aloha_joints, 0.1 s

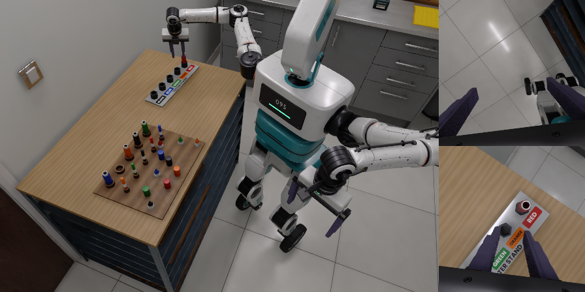R joints 78 129 -82 88 -96 89 -90, 55 -749 132, -15 -18 -97, -77 64 0, 42. L joints -17 130 35 103 130 -93 32, 388 327 308, 0 0 -100, 0 -100 0, 128. Torso joints 382. Base. Camera 865 448 1129, -43 -46 -78, -74 67 1
[-0.297, 2.264, 0.618, 1.793, 2.262, -1.620, 0.560, 1.00, 1.361, 2.246, -1.428, 1.544, -1.678, 1.555, -1.573, 0.33, 0.382, 0.000, 0.000, 0.000]

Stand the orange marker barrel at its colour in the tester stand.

[-0.298, 2.264, 0.618, 1.792, 2.262, -1.620, 0.559, 1.00, 1.362, 2.191, -1.398, 1.646, -1.678, 1.598, -1.426, 0.33, 0.382, 0.000, 0.000, 0.000]
